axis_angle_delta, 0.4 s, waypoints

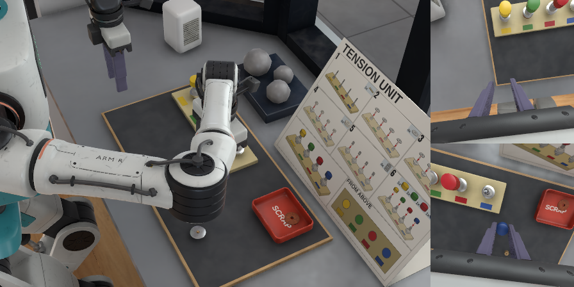R 452 -122 64, 0 0 -100, 24 -97 -1, 29. L 304 160 125, 0 0 -100, 14 -99 0, 42. Base. Camera 164 -927 1066, 22 64 -73, 95 -32 1

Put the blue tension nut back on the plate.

right position: 4.5 4.4 4.4; rotation: 0.00 -0.01 1.00 16.2; gripper: 2.5
left position: 0.0 0.0 -0.1; rotation: 0.50 -0.76 -0.41 0.1
base: 0.0 0.0 0.0
